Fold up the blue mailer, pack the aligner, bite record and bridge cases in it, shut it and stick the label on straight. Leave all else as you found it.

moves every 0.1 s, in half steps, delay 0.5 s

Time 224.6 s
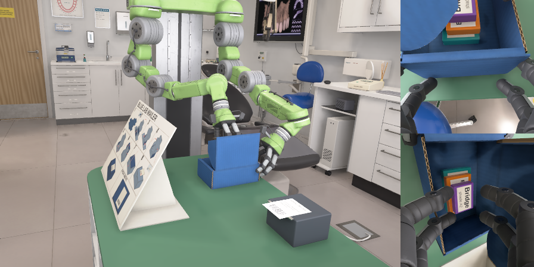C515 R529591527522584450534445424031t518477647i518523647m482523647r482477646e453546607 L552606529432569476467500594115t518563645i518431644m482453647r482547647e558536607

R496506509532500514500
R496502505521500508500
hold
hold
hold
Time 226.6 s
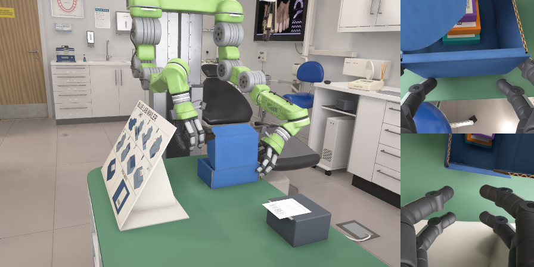C515 R495582508523597493558481420030t518477647i518523647m482523646r482477646e454531580 L552606529432570476467500594115t518563645i518432644m482453647r482547647e558536607

R542498521496496499500
R525500526492498497500
R507502528492500497500
R496504525492500497500
R493504522492500497500i500500499
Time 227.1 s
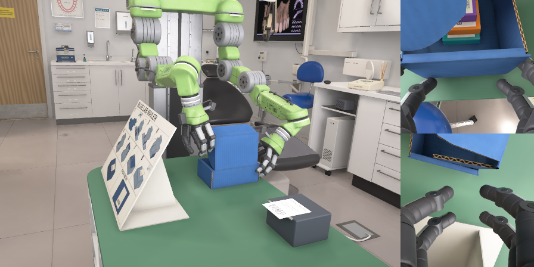C515 R505580495520598506564492424030t518477647i518523647m482523646r482477646e464521563 L552606529432570476467500594115t518563645i518432644m482453647r482547647e558536607

R493504520495500496500
R492504517495500496500
R494504515494500498500
R494504515
R496504512498498499500i500496499
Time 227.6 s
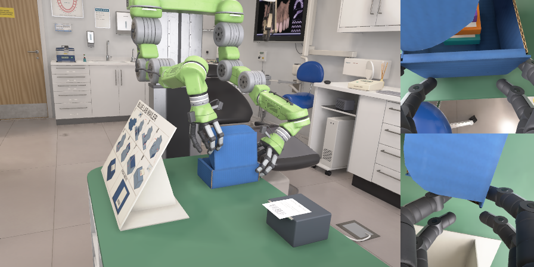C515 R509580501522598500565485425031t518477647i518523647m482523646r482477646e462526572 L552606529432570476467500595115t518563645i518432644m482453647r482547647e558536607

R498502506
R499500502500500500500
Ri500495500
R499500504
R498502509i500495500
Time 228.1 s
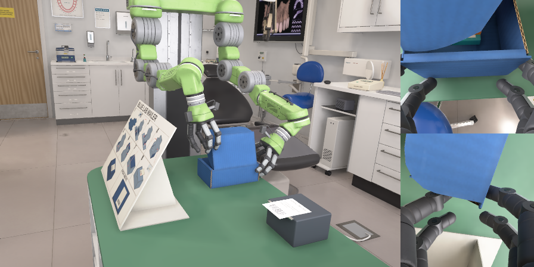C515 R508581505524597496564481426033t518477647i518526647m482523646r482477646e459529577 L552606529432570476468501595115t518563645i518432644m482453647r482547647e558536607

R496506512498500499500i500495499
R494506515i500495499
R495506516497502500500i500495499
R496506515496502499500i500495499
R496508515
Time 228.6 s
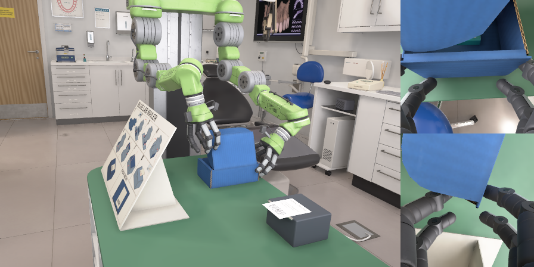C515 R508582505525597495564480426032t518477647i518524647m482523646r482477646e459530578 L552606529432570476468501595115t518563645i518433644m482452647r482547647e558536607

hold
Re500510500
Rt501501499
hold
R498502506
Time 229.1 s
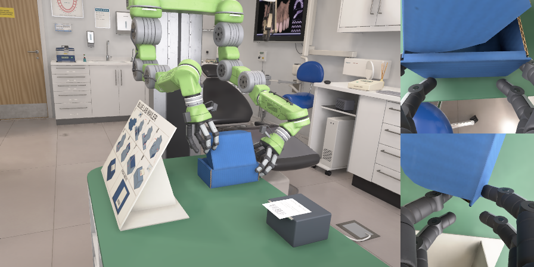C515 R507583508526596492563477426031t518477647i518523647m482523646r482477646e457532582 L552606529432570476468501595115t518563645i518433644m482452647r482547647e558536607

R494502511500500503500
R492504517501502506500
R492504521502504507500
R490502523505504506500t499500500i500495499
R489494524512504511500
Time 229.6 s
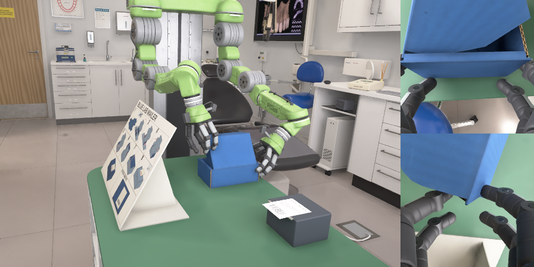C515 R507583509526596492563477426030t519477646i518523646m482523646r482477646e457533583 L552606529432570476468501595115t518563645i518433644m482452647r482547647e558536607

R491486526518504516500i500493499
R497482528521510518500
R504482528520516520500i500493498
R523486530512526521500
R543492530501534518500
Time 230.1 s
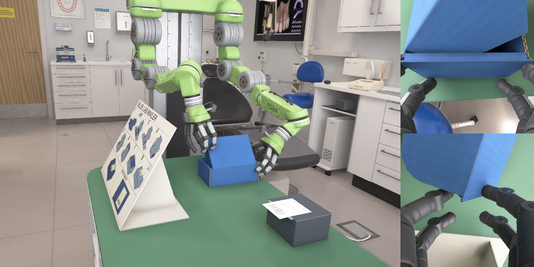C515 R505584513520598494562483423031t519477646i518525647m482523646r482477646e457532585 L552606529432569477468501595115t518564645i518433644m482452647r482547647e558536607

R553496530498530513500i500497499
R557498528497522508500
R561500526495512504500i500499500
R561500526494502498500i500500501
R561500526495498496500i500501501
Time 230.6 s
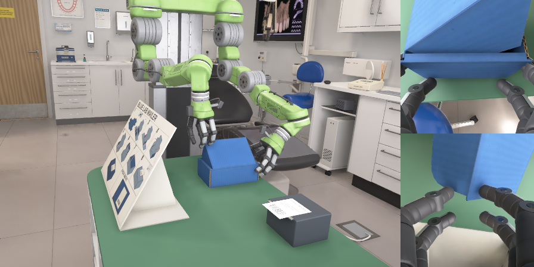C515 R507580521503600506549504413027t518477646i518520646m482523646r482477646e464523582 L552606529432570477468501595115t518564645i518433644m482452647r482547647e558536607

R556500525494500498500i500501500
R535500516i500501500
hold
hold
hold
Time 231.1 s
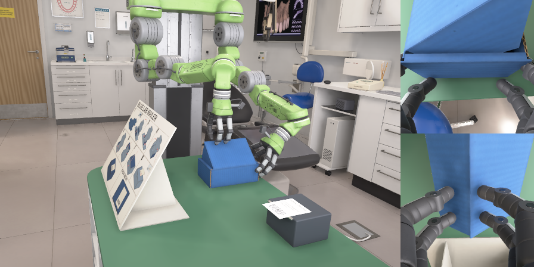C515 R523580528499600502536502407027t518477646i518520646m482523646r482477646e472522583 L552606529432570476468501595115t518564645i518433644m482452647r482547647e558536607

R497506500486498495500
R500514500471498488500
R500518500465500486500i500500501
R500518497464500485500i500501500
R500520493462500487500t500500501
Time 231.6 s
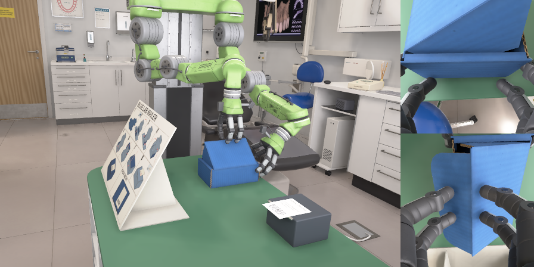C515 R529580530499600500536500407029t518477646i518522646m482523646r482477646e474521584 L552606529432570476467501594115t518564645i518433644m482452647r482547647e558536607

R502526491464500488500r500501500
R501530496468500489500t501500501
R498530503471500488500
R492526514470500490500
R490518523470500490500
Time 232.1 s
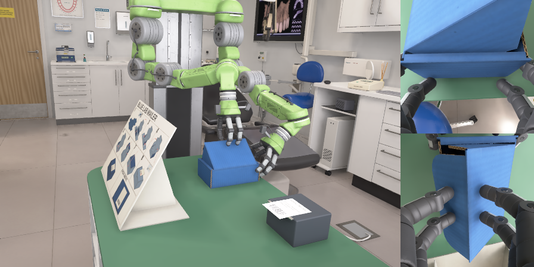C515 R530584529511596473535471411029t518477646i518523647m482523646r482476646e464533596 L552606529432570476467500594115t518563645i518433644m482452647r482547647e558536607

R488512529474500491500t500501499i500499500m500499500
R488508529482500494500i500498500m500498500r500501500
R488506526500500500500t500502499i500497500m500497500
R490504523520500507500t500501500i500496499
R492506517532500511500m500496499
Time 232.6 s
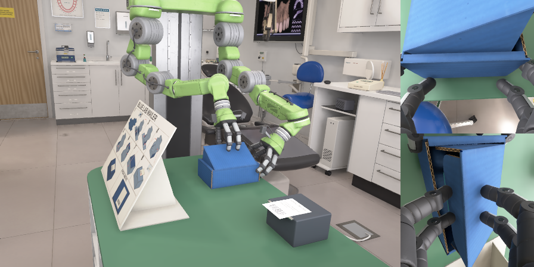C515 R530590529520583448530445422032t519476647i518524647m482524647r482477646e453542607 L552606529432570476467500594115t518563645i518432644m482451647r482547647e558536607

R496506509532500511500t500499500i500496499
R496504505520500507500i500496499
R498500503508500503500m500497499r500499500
hold
Ri500496499
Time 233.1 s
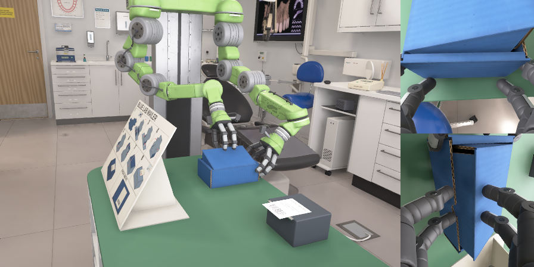C515 R528592535520583448530445423031t519478646i518525647m482524647r482477647e451542609 L552606529432570476467501594115t518563645i518432644m482451647r482547647e558536607

R499502502504500501500 Lt501490502i500516503
R499510502515500506500i500496500m500498500 Lt500497501i500505501
R498516499527500510500 Lt500501500i500499500m500499500
R498518499533500512500 Lm500498500r500502500
R498516499533500512500m500501500 Lt500501500i500498500m500497500r500503500
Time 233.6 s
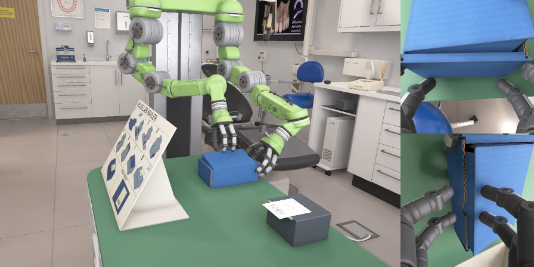C515 R527593536516590459533456416031t519477646i518524647m482523646r482477647e454540607 L552606529432570476467501595115t518563645i518432644m482451647r482547647e558536607

R497508500520500507500m500502500 Lt500501500i500498500m500497500r500504500
R498502503506500502500 L500496503t500503500i500496500m500492500r500508500
Ri500499500e502498497 L511484508t500507501i500494502m500484500r500517500e505504504
R496502502502500501500 L523472510t501506502i500496503m500480500r500521500
Re504496495 L529468512t501505501i500500502m500485499r500516499e512498504
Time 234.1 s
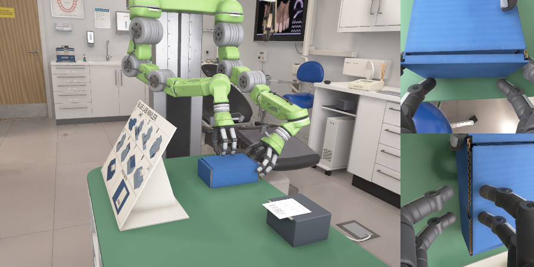C515 R527597537508597478535476409029t519477646i518522647m482521646r482477647e463536598 L552606529432570476467500594119t518566645i518430643m482451647r482548647e558536607

L529472512i500503502
Ri500499500 L517482508t500500501
Lm500499500r500501500
Lt500499500
R499502502
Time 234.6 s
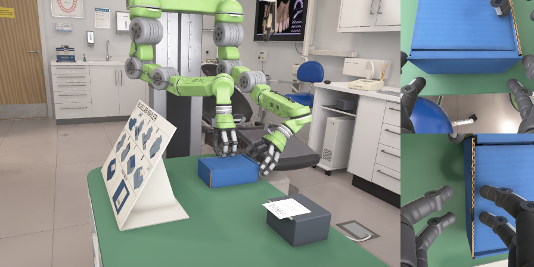C515 R527597537506598484536483408030t519477646i518522647m482523646r482477647e464534597 L555602530432570476467500594126t518573646i518423645m482430647r482570647e560536608

R499498502t500502500i500498500m500498500r500503500 L499494502500500497500t500497500i500503500m500504500r500497500
R497474500t500503499i500495499m500495499r500505499 L504470505502498481500t500492500i500509500m500509500r500491500
R494444498497496500500t500511497i500483495m500484495r500517495 L507446510501496466500t500488500i500512500m500512500r500489500
R478424486491482506500t500519492i500473488m500473488r500527488 L508430513500494457500t500490500i500511500m500512500r500489500
R458418473483466512500t500498502i500505502m500504502r500496502 L506424512499494454500t500493500i500511500m500512500r500489500
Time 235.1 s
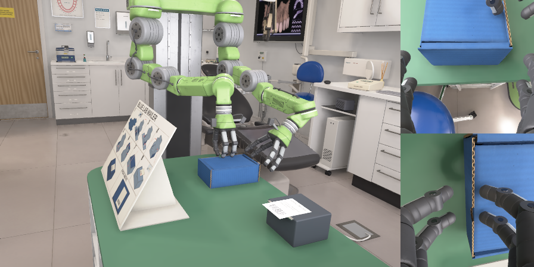C515 R527597537506599484536483408030t519477646i518522646m482523646r482477647e464534597 L559599531432569476467500594126t519574646i518425647m482426646r482574647e561535609

R446416459477456518500 L500414507494492455500t500494500i500511500m500512500r500489500
R439420452474450521500r500487505 L490402503485490456500t500495500i500511500m500512500r500489500
R434422451474446521500e489496504 L477388498476488459500t500494500i500511500m500512500r500489500e456528542
R435422454473446522500e489500502 L465382494468488463500t500493500i500511500m500512500r500489500e462548534
R436422452472446521500e489506504 L458382493464488465500t500492500i500511500m500512500r500489500e464534531
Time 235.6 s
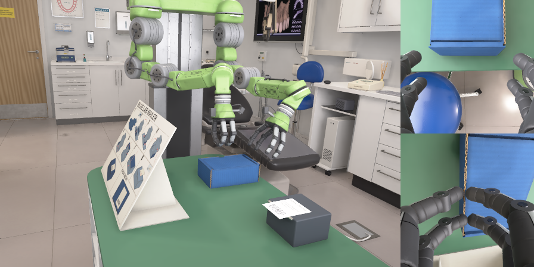C515 R522582533505597478549479415000t519489643i518505641m482507642r482493642e462530598 L562586533457587474464510593102t519560647i518441647m482443647r482559647e551532618

R433422452473446520500 L458382493464490465500t500491500i500512500m500512500r500489500
R433422452473446520500 L459382492464490465500t500491500i500512500m500512500r500488500
R434422451472446521500 L459382492462488467500t500491500i500512500m500512500r500488500
R434424451472446521500 L462386491464488468500t500490500i500513500m500511500r500487500
R436424452472446521500 L464394491466490469500t500488500i500506500m500505500r500494500
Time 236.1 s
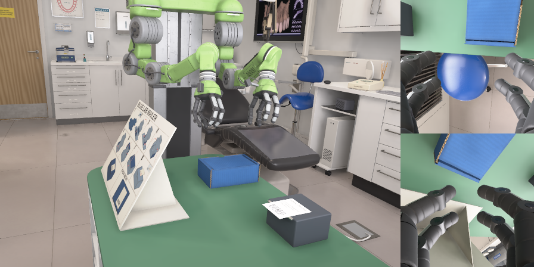C515 R506561519504590456587475456025t519480647i518520647m482520647r482480647e455531600 L556556532495587450464545582075t518549647i518458647m482461647r482541647e540537629

R434422451472446521500 L476432495477494480500t500488500i500506500m500504500r500494500
R439426454474450521500 Lt500487500
R462452474482468514500 Lt500492498i500515496m500514496r500485496
Lt500498500i500502500m500501500r500498500
R500498503 L502500504t500499500i500498500r500502500
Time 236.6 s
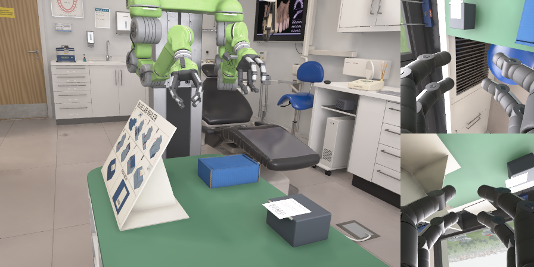C515 R488539504516578439599488511025t519480647i518520647m482520647r482480647e449532600 L547524528526562426477578558041t518533647i518476647m482478647r482524647e532538630

Re511544458
Re511544458
hold
Lm500499500
R502500501 L502500501
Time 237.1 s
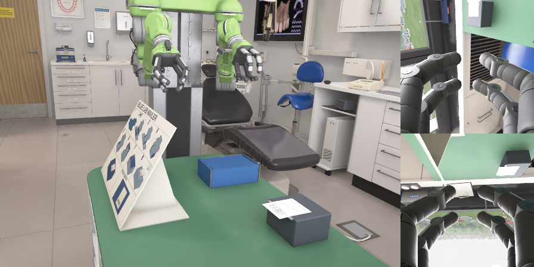C515 R480529497525572435593500536025t519480647i518520647m482520647r482480647e447532596 L546521528529559424479581555024t518522647i518482646m482482646r482518646e532538630

hold
L500500503
Re511542458
Re511542458
hold
hold
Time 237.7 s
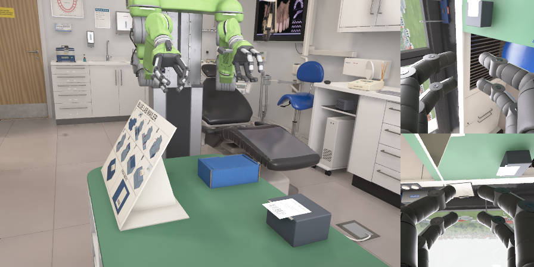C515 R480529497525571435594500535025t519480647i518520647m482520647r482480647e447532596 L546522528529559424479581555025t518521646i518479646m482480647r482521646e532538630

B499499501
B498495504
B496489508
B493484512
B491478516
B489473520
B487468524
B485463528
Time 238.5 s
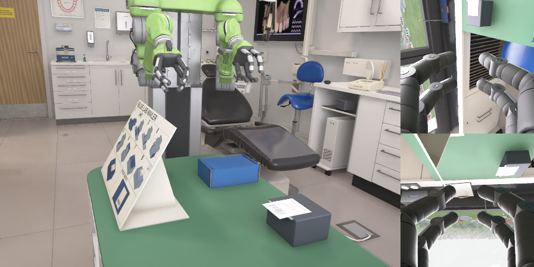C515 R481529497525572435593500537025t519480647i518520647m482520647r482480647e445532596 L546522529530559425478581555025t518521646i518479646m482480647r482521646e530538631

B484458532
B482454535
B481449538
B480446540
B478443543
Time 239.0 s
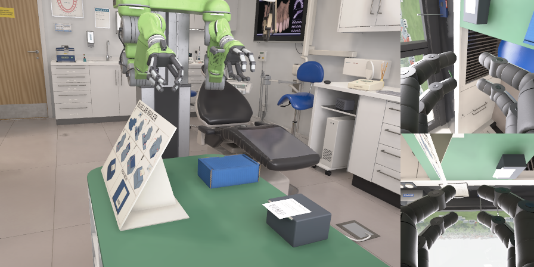C515 R476529498531571437590500544025t519480647i518520647m482520647r482480647e433532593 L539522535536559427474581553025t518521646i518479646m482480647r482521646e514538635

B477440545
B476437546
B476435548
B475433550
B475432551
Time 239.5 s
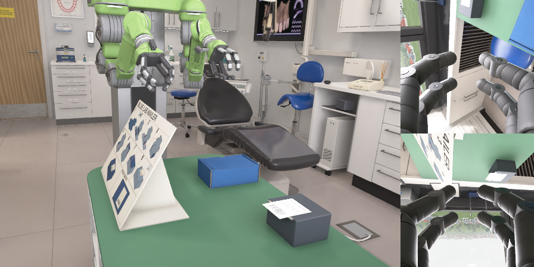C515 R469529498540572442582500557025t519480647i518520647m482520647r482480647e412532586 L525522544546559433466581548025t518521646i518479646m482480647r482521646e486538640

B475432551
B475432551
B475431551
B475432551
B475434550
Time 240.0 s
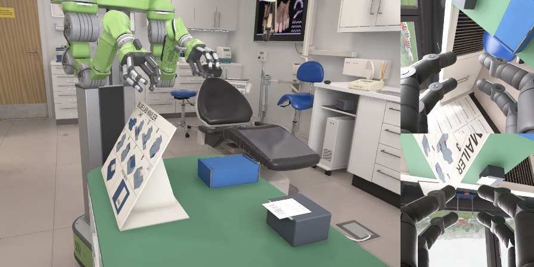C515 R459529497550571451570500571025t519480647i518520647m482520647r482480647e387532572 L506522552558559443458581541025t518521646i518479646m482480647r482521646e450538639

B476436548
B477438546
B477440545
B478443542
B480447539
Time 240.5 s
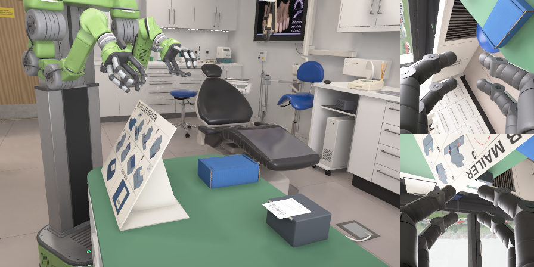C515 R450529493558571461555500583025t519480647i518520647m482520647r482480647e365532554 L485522556568559455451581532025t518521646i518479646m482480647r482521646e414538631

B481451537
B483455534
B484459531
B486465527
B487469524
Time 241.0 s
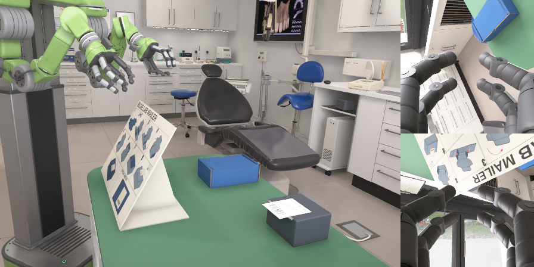C515 R442529488564571472541500591025t519480647i518520647m482520647r482480647e349532534 L467521557574559467446581524025t518521646i518479646m482480647r482521646e384538619

B490474519
B492479515
B494485511
B496491508
B498496504
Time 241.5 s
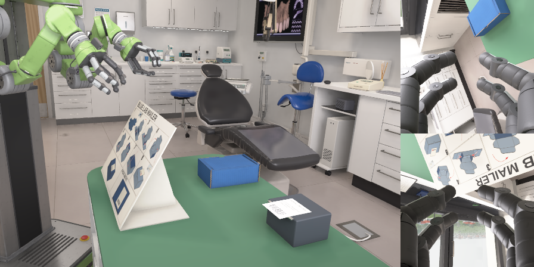C515 R438529485567571479530500595025t519480647i518520647m482520647r482480647e340532520 L455522556577559476444581517025t518521646i518479646m482480647r482521646e365538608

B500497501
B502494502
B504488505
B506482507
B508476509
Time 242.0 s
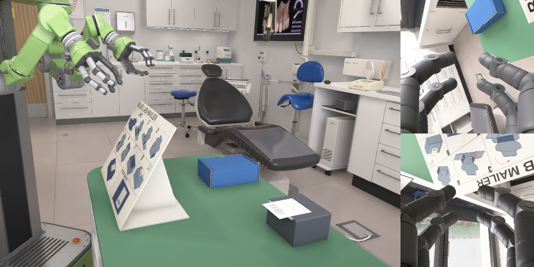C515 R437529483568571482526500597025t519480647i518520647m482520647r482480647e337532515 L450522555578559479443581515025t518521646i518479646m482480647r482521646e359538604

B510472511
B511468512
B513463514
B515458516
B516454518
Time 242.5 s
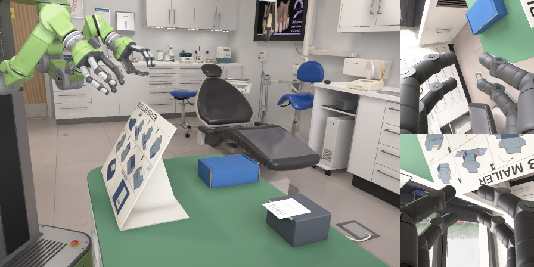C515 R439529479568571483524500597025t519480647i518520647m482520647r482480647e339532507 L451522551579559480443581514025t518521646i518479646m482480647r482521646e359538596

B517451519
B518448521
B520444522
B521441523
B522439524
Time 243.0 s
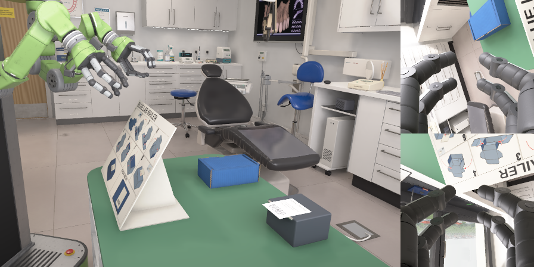C515 R446529464569571487519500598025t519480647i518520647m482520647r482480647e344532487 L455522536580559485442581511025t518521646i518479646m482480647r482521646e360538577

B522438525
B523436525
B523434525
B524433526
B524434526
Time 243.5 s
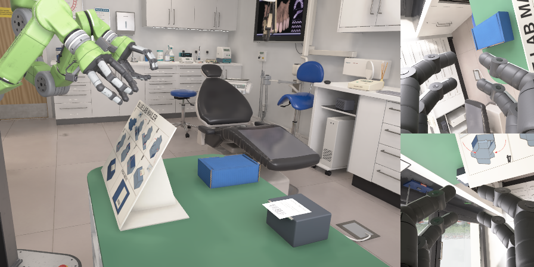C515 R458529443570571493510500599025t519480647i518520647m482520647r482480647e355532457 L460522515581559492442581506025t518521646i518479646m482480647r482521646e362538548

B524434526
B523434526
B523435526
B523436525
B522438524
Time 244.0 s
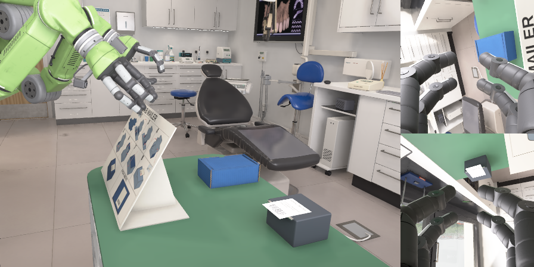C515 R474529419570571500500500600025t519480647i518520647m482520647r482480647e370532424 L469522492581559500441581500025t518521646i518479646m482480647r482521646e369538515

B521440523
B520444522
B519446521
B518449520
B517452519
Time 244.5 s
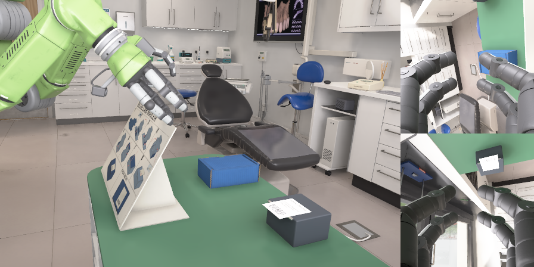C515 R493529398570571507491500600025t519480647i518520647m482520647r482480647e388532392 L480522470581559508442581494025t518521646i518479646m482480647r482521646e378538483

B515457517
B513461515
B512465513
B511470512
B509475510
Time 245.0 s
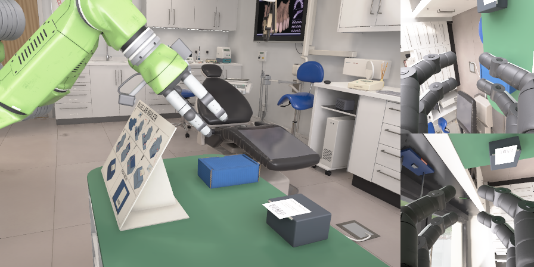C515 R509529382569571512483500598025t519480647i518520647m482520647r482480647e405532368 L491522453580559514442581490025t518521646i518479646m482480647r482521646e388538458

B507480508
B505485506
B503490504
hold
hold
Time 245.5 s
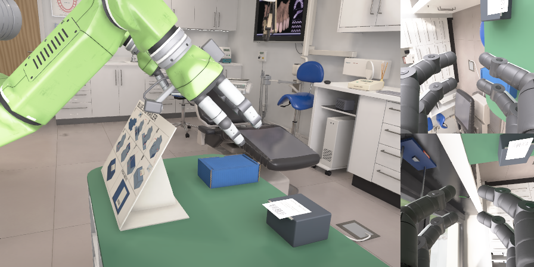C515 R520529373568572516478500598025t519480647i518520647m482520647r482480647e417532354 L499522443579559518443581487025t518521646i518479646m482480647r482521646e395538443

hold
hold
hold
hold
hold
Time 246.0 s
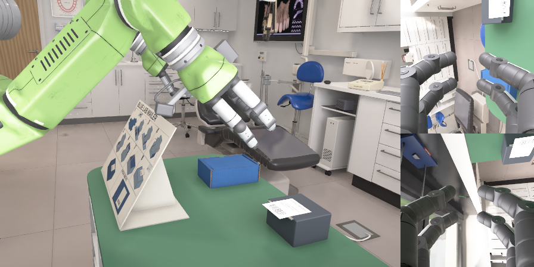C515 R522529371568571516477500597025t519480647i518520647m482520647r482480647e420532351 L500522440579559519443581486025t518521646i518479646m482480647r482521646e397538439

hold
hold
L508548479502496491500
L519596454505494484500
L521612446507492480500
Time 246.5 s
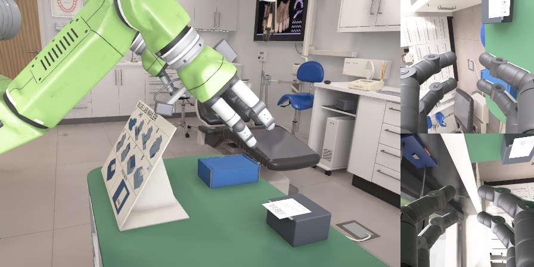C515 R523529371568572516477500597025t519480647i518520647m482520647r482480647e420532351 L501522441579559519443581486025t518521646i518479646m482480647r482521646e397538439

L521612446506492479500
L522614444506492479500
L522616447506494479500
L524614448506494479500
L527612450506494479500
